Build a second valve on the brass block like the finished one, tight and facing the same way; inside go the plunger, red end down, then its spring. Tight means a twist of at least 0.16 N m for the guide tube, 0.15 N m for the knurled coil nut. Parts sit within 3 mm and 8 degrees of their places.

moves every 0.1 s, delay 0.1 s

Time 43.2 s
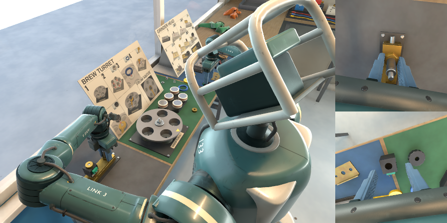C541 R558674517499600500447500415058e606619458 L444681389500600499581499441027e437605317

L500500500500543500500
L500500500500553500500
L500500500500555500500
L500501500500556500500
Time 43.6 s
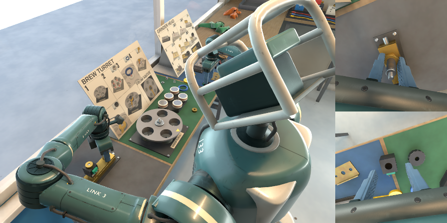C541 R558674517499600500447500415058e606619458 L444681389500600500542499409027e437607317

L500501500500556500500
L500501500499555500500e500502500
L500501500499556500500
L500501500499556500500
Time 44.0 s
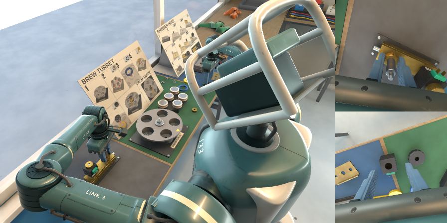C541 R558674517499600500447500415058e606619458 L444681389500600499463500407027e436609316

L500501500499556500500
L500501500499556500500
L500501500499555500500e500501500
L500501500500556500500
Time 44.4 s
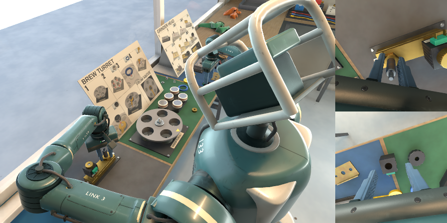C541 R558674517499600500447500415058e606619458 L444681389500600499407500462027e436610316

L500501500500556500500
L500501500499556500500
L500501500499556500500
L500501500499556500500
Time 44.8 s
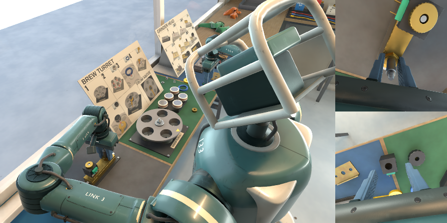C541 R558674517499600500447500415058e606618458 L444681389500600499409501541027e436611316

L500501500499556500500e501499502
L500501500499556500500
L500501500499556500500
L500501500500556500500
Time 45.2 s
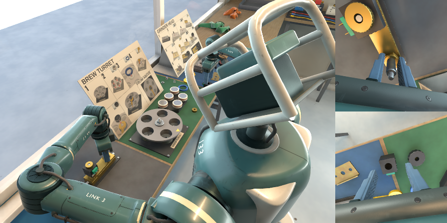C541 R558675516499600500447500415058e606620458 L444681389500600499466501594027e436611316

L500501500499555500500
L500501500499556500500
L500501500499556500500e500499500
L500501500499556500500
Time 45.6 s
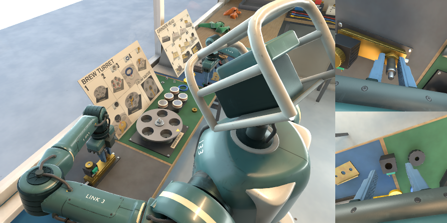C541 R558674517499600500447500415058e606619458 L444681389500600499544501590027e436613316

L500501500499552500500
L500501500499534500500
hold
hold
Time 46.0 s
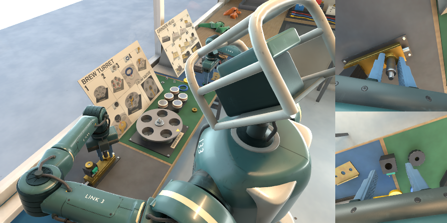C541 R558674517499600500447500415058e606619458 L444681389500600500591500542027e436613315

hold
L500501500499500500515
L500501500499500500511
hold
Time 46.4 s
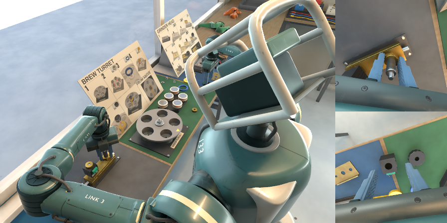C541 R558674517499600500447500415058e606619458 L444682389500600499592500540032e436613316

hold
L499499500500488500500
L499499500501466500500
L500499500501450501500
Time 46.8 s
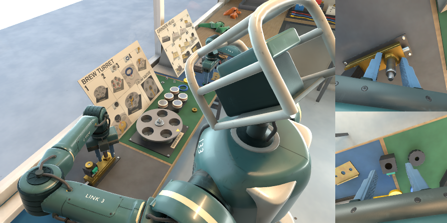C541 R558674517499600500447500415058e606619458 L444682389500600499589501545038e436613316

L500500500500445501500
L500500500500444500500e501495503
L500500500500444500500
L500500500501444500500
